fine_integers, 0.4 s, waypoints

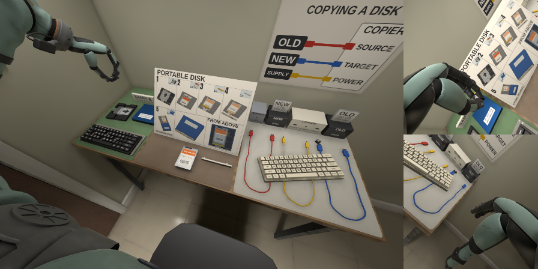R 299 -479 171, 0 0 -100, 100 0 0, 81, tips 13 -10 103, 18 89 104, 3 90 105. L 447 430 333, 1 -1 -100, -93 37 -1, 12, tips 13 -26 104, 20 -50 106, 5 -50 105. Base. Head 19 43. Camera 142 26 548, 59 23 -78, 31 -95 -5
29880,-47891,17138,-22197,-22195,-39,8060,1260,-1039,10328,1783,8901,10427,339,8964,10527,44669,43004,33293,-17588,26016,-198,1159,1306,-2576,10448,2049,-5019,10583,508,-4970,10508,0,0,0,3235,7536

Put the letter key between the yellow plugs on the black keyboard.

29924,-47842,17187,-22199,-22224,4,8060,1258,-1031,10331,1784,8896,10429,337,8960,10529,42484,54462,33101,-18788,25190,69,0,1407,-3112,10332,1923,-4713,10442,483,-4667,10351,-19,27,1,3232,7536
